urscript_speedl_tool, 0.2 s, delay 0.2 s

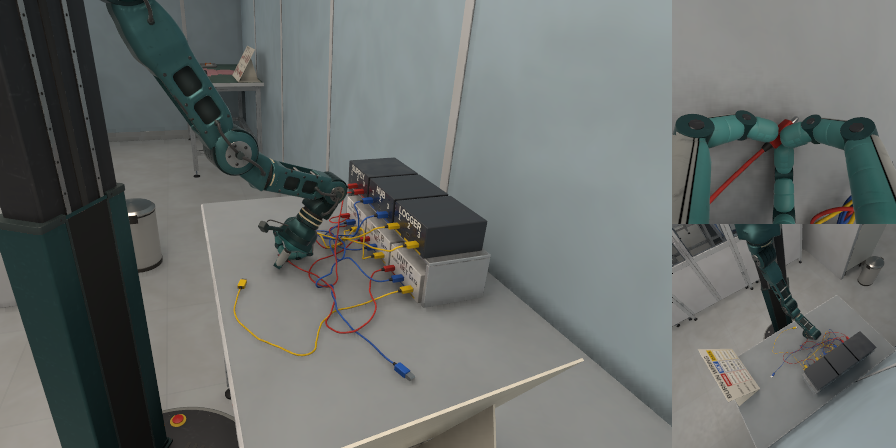R -119 588 1042, -40 81 43, 35 -29 89, 8, tips 0 -15 136, 5 3 134, -13 8 136. Base. Camera 596, 1 42 91, 100 -3 0

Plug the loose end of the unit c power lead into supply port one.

speedl(in_tool([0.092, 0.078, -0.022, -0.60, -0.21, 0.53]), a=5)
rq_move(255)
set_thumb([0.000, 0.005, -0.005])
set_index([0.000, 0.000, 0.000])
set_middle([0.005, -0.003, -0.005])
set_base([0.000, 0.000, 0.00])
